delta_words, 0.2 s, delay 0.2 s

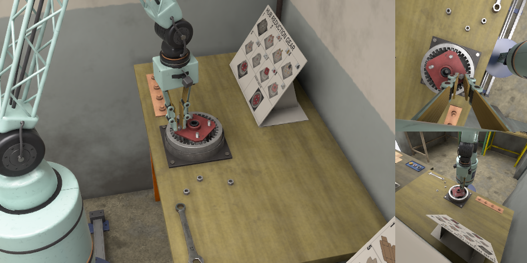R -76 1042 1265, 0 100 0, -93 0 -38, 16. Camera 1938, -1 65 76, 100 1 0

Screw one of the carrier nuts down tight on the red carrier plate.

R right 0 ccw 1 close 7
